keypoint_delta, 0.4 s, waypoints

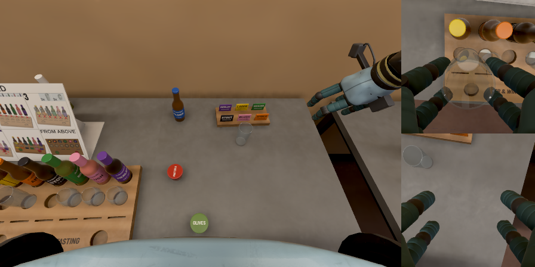R 331 342 300, -6 96 29, 98 0 20, 66, tips 19 -41 131, 19 41 131, -19 41 131, -19 -41 131. L -631 371 141, 0 99 17, 100 -1 8, 33, tips 19 24 130, 19 -25 131, -19 -24 131, -19 25 131. Base. Head 0 57. Camera 1467, 0 84 54, 100 0 0

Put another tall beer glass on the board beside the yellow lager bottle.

R500500500496500499505500501t500500500i500500500m500500500r500500500 L483605480485501497514500502t500491498i500515496m500514496r500485496 B500500500 E500500
